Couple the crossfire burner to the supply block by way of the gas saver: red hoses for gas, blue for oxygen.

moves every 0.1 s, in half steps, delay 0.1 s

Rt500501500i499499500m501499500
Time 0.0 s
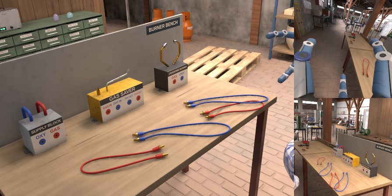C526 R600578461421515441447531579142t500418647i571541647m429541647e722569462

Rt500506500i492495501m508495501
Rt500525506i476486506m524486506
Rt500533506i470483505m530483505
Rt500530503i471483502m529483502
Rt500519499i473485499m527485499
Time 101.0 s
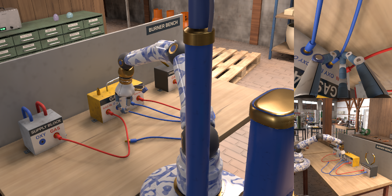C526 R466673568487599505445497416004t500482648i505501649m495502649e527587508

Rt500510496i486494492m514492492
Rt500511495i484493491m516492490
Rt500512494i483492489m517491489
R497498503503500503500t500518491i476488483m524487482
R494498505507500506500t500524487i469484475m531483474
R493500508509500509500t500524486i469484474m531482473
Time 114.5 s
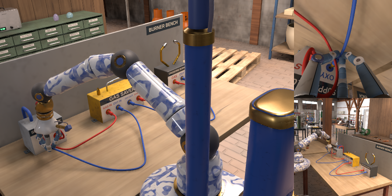C526 R395672499487599507431496428003t500482647i504501648m494501649e479585483

hold
R498498501499504498500
R496498502497508497500
R496498502497508497500
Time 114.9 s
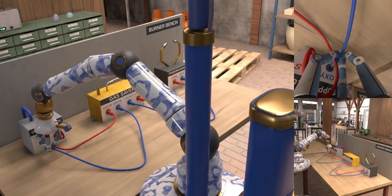C526 R395672499488599507430496429003t500482647i504501648m494501649e479585483

R497498503498506496500
R497498503
R495498504
R495498504
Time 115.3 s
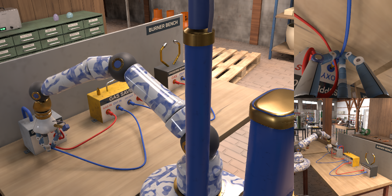C526 R394672499490599506427497432003t500482647i504501648m494501649e477587482

R495500504
R494500507
R494498507
hold
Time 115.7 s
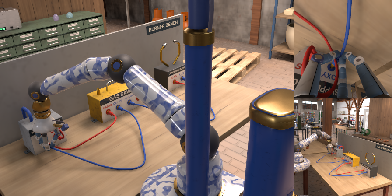C526 R393672501490599506427497432003t500482647i504501648m494501649e476588482

hold
hold
R496500506504500505500
R493502508509500509500t500519491i475487481m527486480
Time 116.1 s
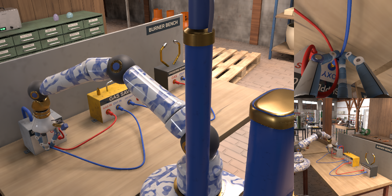C526 R393672501490599506427497432003t500482647i504501648m494501649e476589482

R492500510512502512500t500523488i470485476m532484474
R491500515513502514500t500523487i470484474m532483473
R490500518509500509500
R488498521
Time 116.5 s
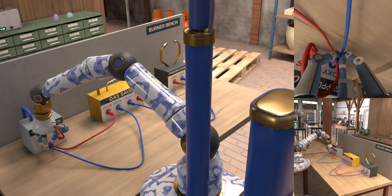C526 R391673502483598513426496432002t500483647i504500648m494501649e478585481

R484500523
R485502525
R486500526503500503500
R488500521
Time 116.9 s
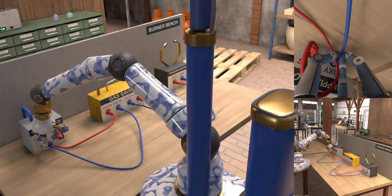C526 R390672503482597514427496432002t500483647i504500648m495502649e477586481

hold
hold
R493502514
R499502507
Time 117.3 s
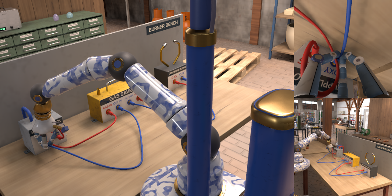C526 R390672504482597515427497432002t500483647i504500648m495502649e477586481

R501502502
R503500497
R505500496
R505500496
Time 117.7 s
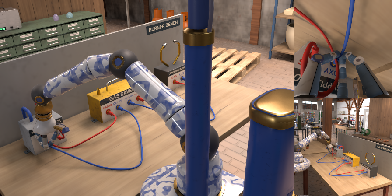C526 R391672503481597515427497432002t500483647i504500648m495501649e478584481

hold
hold
Rt500505496i486494490m516493489
Rt500490500i505505501m495505501
Rt500490500
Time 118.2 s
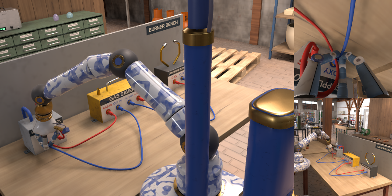C526 R391672503481597516427497432004t500481646i505500648m494501649e479583480

Rt500490500i502504499m498503499
Rt500494500i500501498
Rm502499498
hold
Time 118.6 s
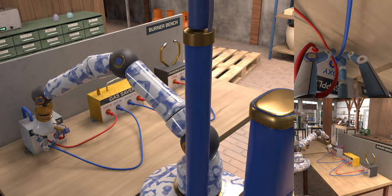C526 R391672502481597516427497432015t500470646i507504646m492505648e479583480

hold
Rm501499499
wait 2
R506490495t500506500i514508500m486508499
R516478486t500501501i519511501m481511500
R529458471499500503500t500493501i521512501m479513500
R540438457500498504500t500483500i519511500m481511500
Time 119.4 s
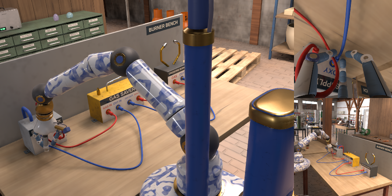C526 R393670501481597516427496432028t500474646i517510646m483509646e480581480

R550424446501498511500t500483500
R556420439501498517500t500487499
R563416436500496520500
R563418436499496522500
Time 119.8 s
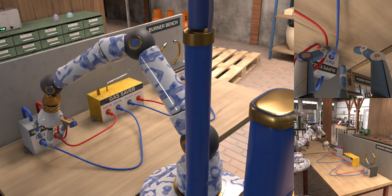C526 R402655490472595516428490431068t500455647i535520647m465520647e495564472

R555428442499496518500t500501500e591440434
R545440450500498513500t500502500e573458438
R531458466499498507500t500505500
R521474479499498503500t500505500
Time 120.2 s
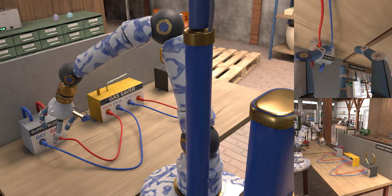C526 R414639477458589516432480430071t500453646i536521646m464520647e514550457

R509488491
R503496497
R500500500500500500500
R500500500
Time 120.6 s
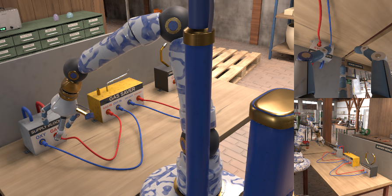C526 R416635474456589516433479429068t500458646i536521646m464521647e518548452

hold
hold
hold
hold
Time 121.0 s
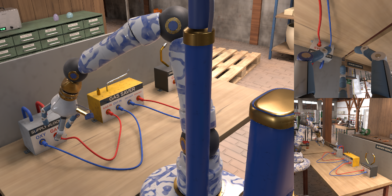C526 R416635474456589516433479429067t500458646i536521646m464521647e518548452

hold
hold
hold
hold
